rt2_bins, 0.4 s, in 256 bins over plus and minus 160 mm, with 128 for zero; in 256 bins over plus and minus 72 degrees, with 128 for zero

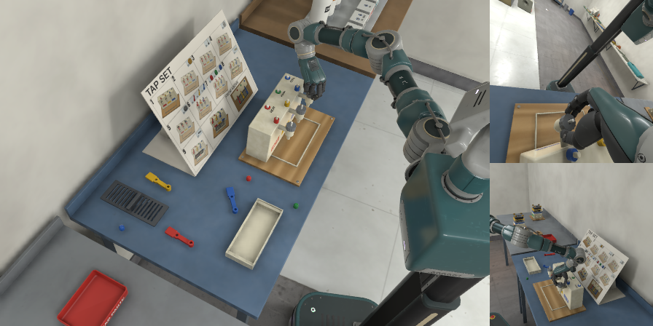R 284 -629 983, -1 0 -100, -58 81 0, 29, tips 15 20 124, 24 64 126, 6 65 126, -10 40 66, -21 39 60. Base. Camera 469 510 2042, 1 -60 -80, -99 -11 7

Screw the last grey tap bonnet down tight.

0 130 128 127 128 128 45 226 129 146 123 127 122 125 128 122 124 128 128 126 128 128 126 128 128 128
